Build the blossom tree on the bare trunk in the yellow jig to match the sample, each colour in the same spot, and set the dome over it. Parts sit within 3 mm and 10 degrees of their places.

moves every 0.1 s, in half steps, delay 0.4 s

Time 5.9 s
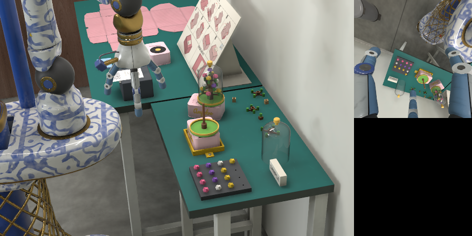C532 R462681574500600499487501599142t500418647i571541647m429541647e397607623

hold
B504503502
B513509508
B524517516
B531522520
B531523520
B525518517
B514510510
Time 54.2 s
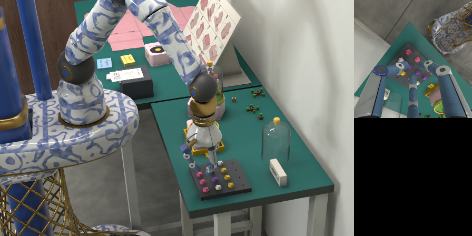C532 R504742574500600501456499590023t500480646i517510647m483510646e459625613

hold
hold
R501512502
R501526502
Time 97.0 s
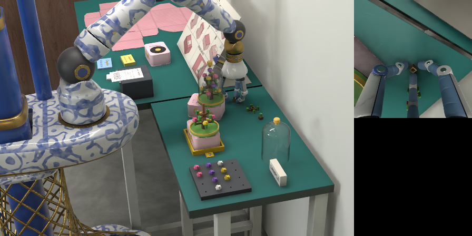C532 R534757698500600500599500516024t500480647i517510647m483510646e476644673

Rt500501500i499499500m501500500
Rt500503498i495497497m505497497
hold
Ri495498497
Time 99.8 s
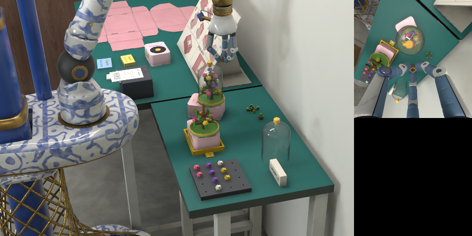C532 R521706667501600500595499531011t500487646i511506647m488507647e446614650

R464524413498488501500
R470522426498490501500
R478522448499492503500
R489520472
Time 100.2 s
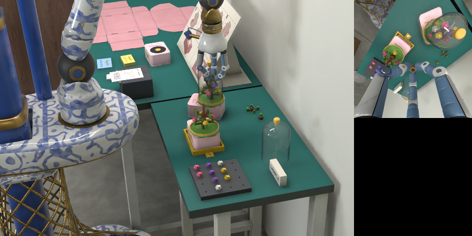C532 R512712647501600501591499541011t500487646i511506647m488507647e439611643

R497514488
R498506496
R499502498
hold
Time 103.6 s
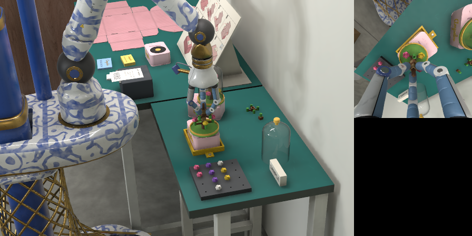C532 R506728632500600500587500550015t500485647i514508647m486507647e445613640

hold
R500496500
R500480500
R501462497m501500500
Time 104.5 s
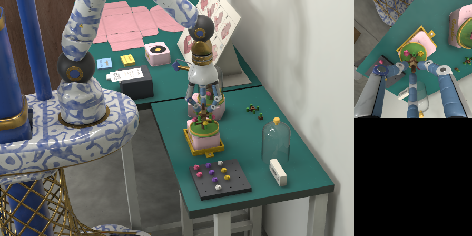C532 R506724632500600500587500550024t500480647i517510647m483510647e442612640

R512538408500464500500
R512546404500462500500
R513548401500462500500
R513548401499462498500
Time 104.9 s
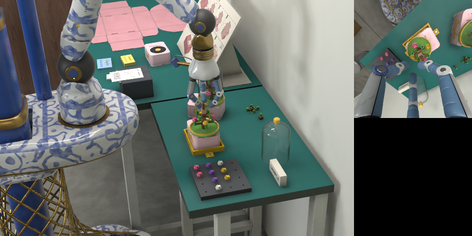C532 R507719624500600500580500559023t500480647i517510647m483510647e441611638

R513548401499462498500
R511548402499460498500
R512546404499462498500
R512544413499466498500
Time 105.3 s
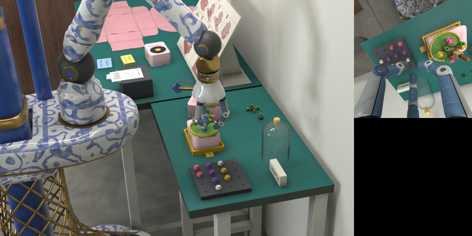C532 R509727604499600501562500579023t500480647i517510647m483510647e450616630

R510540427499470498500e528536456
R508536450496480497500e522528472
R506530475496490497500
R502518490
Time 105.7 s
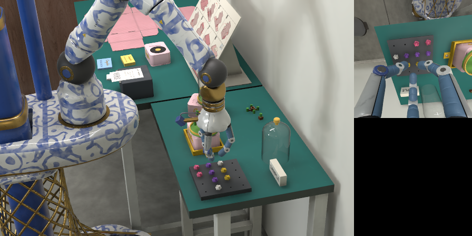C532 R511737583499600501537499593023t500480647i517510647m483510647e459624617

R501506497
R500502500500500500500
hold
hold
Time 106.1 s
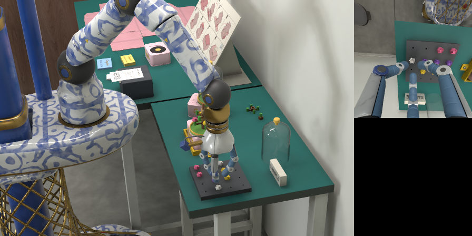C532 R513745572500600500522500597023t500480647i517510647m483510647e463630610

hold
R501512502
R501526502
R499532503
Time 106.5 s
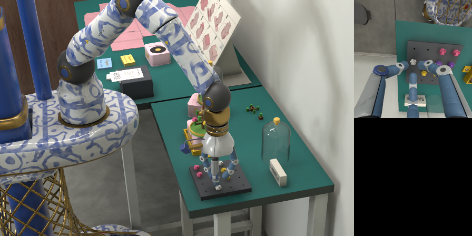C532 R513746572500600500522500598023t500480647i517510647m483510647e464631609

R500530500
R500522500
R500514500
hold
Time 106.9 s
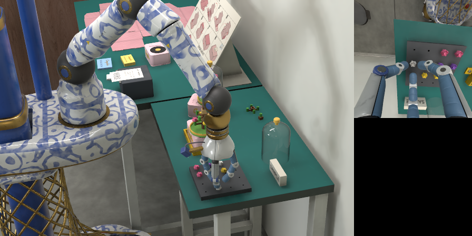C532 R513750572500600500522500598023t500480647i517510647m483510647e465633608

hold
R500500500t500503500i498499500m503498500
Rt500505500i496497500m505497500
Rt500505500
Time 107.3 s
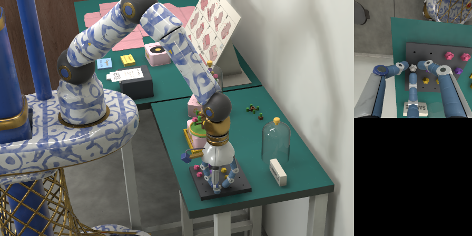C532 R513754572500600500522500598023t500480647i517510647m483510647e467634607

Rt500505500i496497500m505497500
Rt500505500i495498500m505497500
Rt500501499i498499499m502498499
Rt500503498i495497497m505497496
Rm505497496
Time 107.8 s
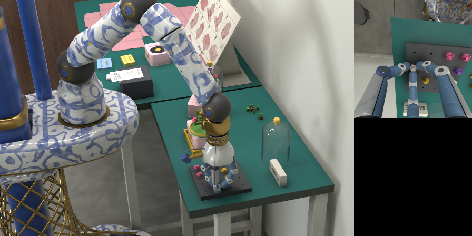C532 R513754572500600500522500598015t500485647i514508647m487508647e467634607

hold
Ri496498498m504498498
hold
hold
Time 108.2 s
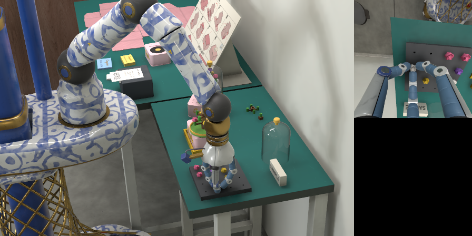C532 R513754572500600500522500598012t500486647i513507647m488507647e467634607

R499482503
R498466505
R496456520
R493456537
R487454561
R483452581
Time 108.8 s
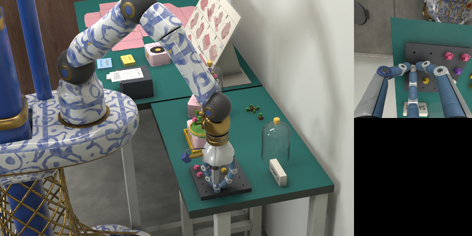C532 R513753572500600500522500598012t500486647i513507646m489507647e466634608

R481452591
R482450593
R481450591
R482450593
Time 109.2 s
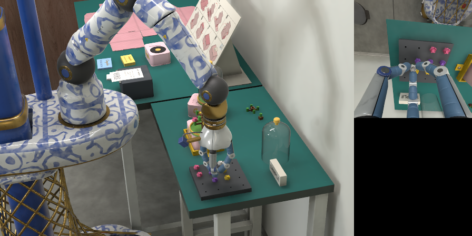C532 R511744580500600500522500598012t500486647i513507647m489507646e461627614

R480450593
R480450593
R481452591
R482452588
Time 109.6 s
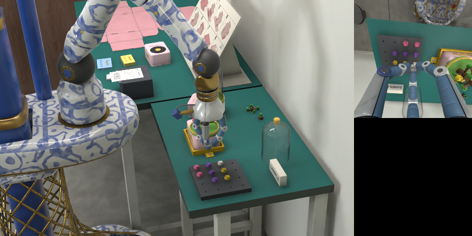C532 R508733599501600500522500598012t500486647i513507647m489507646e452617625

R484462578
R487476566
R491500551
R494518538501500502500
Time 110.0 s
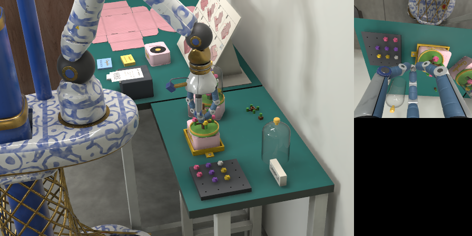C532 R504723618501600500522500598012t500486647i513507647m489507646e441611634

R495528522
R498526510
R499518503
R500508500
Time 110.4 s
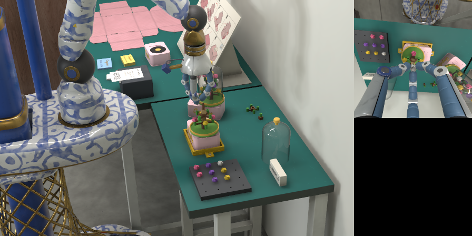C532 R501718632501600500522500598012t500486647i513507647m489507646e434609638

R500502500
hold
Ri496497498m504499499
hold
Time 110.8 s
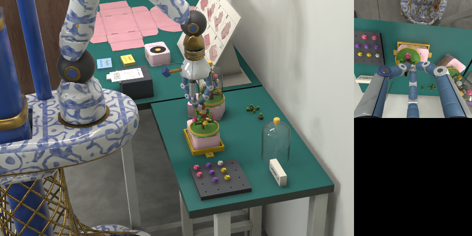C532 R501723635500600500522500598012t500486647i513507647m489507646e437610639

R500500500
R500504500
R501508502
R501510502
R501510502
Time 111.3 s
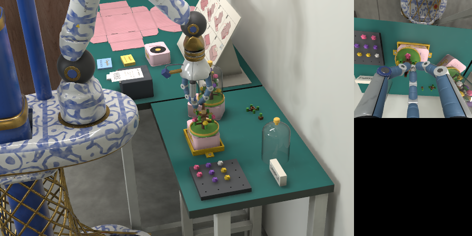C532 R501724636500600500522500598012t500486647i513507647m489507647e437610639

R500512500
R500512500
R500500500
hold
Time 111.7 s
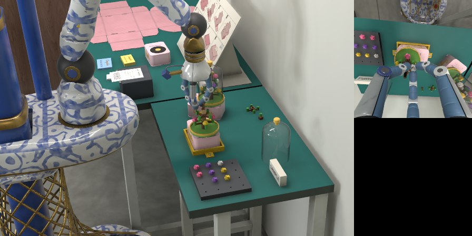C532 R501725636500600500522500598012t500486647i513507647m489507647e438610639

hold
hold
hold
hold
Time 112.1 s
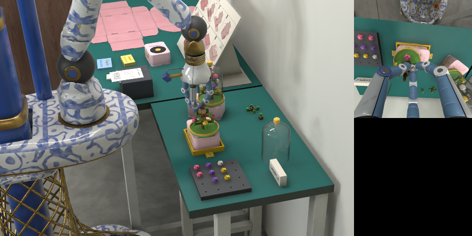C532 R501726636500600500522500598012t500486646i513507647m489507647e439611639

R500498500
R500490500
R500484500m503497498
R500488500
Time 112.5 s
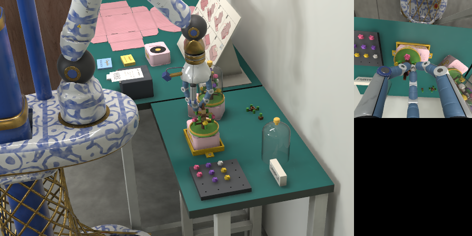C532 R501726636500600500522500598012t500486646i513507647m489507647e439611639

R500494500
hold
hold
hold
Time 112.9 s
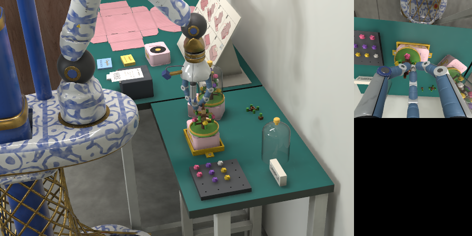C532 R501725636500600500522500598012t500486646i513507647m489507647e438610639

R499504498
R499508498
R499510498
R500510500
R500512500
